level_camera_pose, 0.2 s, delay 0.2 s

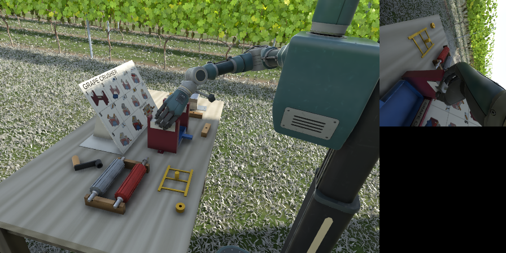R -58 424 777, -52 85 9, -16 0 -99, 27, tips 14 25 124, 21 67 125, 3 67 125, -13 66 122, -27 63 109. Base. Camera 1325, 4 48 88, 100 -8 0
R485606444448585509484500401027t500500500i500500500m500500500r500500500l500500500 B500500500

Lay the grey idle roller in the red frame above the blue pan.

R492589443449586509481499402057t501486500i500516500m500516500r500518500l500518500
